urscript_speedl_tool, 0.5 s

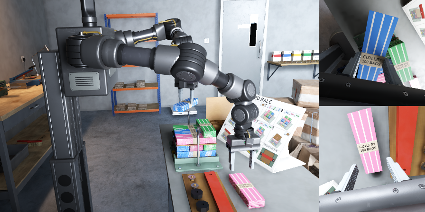R 292 486 871, 0 100 0, -99 0 -14, 67. L 128 336 1288, 0 100 0, 83 0 -56, 50. Base. Camera 583, -1 27 96, 100 3 0

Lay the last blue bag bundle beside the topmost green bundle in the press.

speedl(in_tool([0.040, -0.005, 0.036, 0.00, 0.00, 0.00]), a=5) # right
rq_move(100) # right
speedl(in_tool([-0.162, 0.108, 0.059, 0.00, 0.01, -1.08]), a=5) # left
rq_move(148) # left
set_base([0.000, 0.000, 0.000])
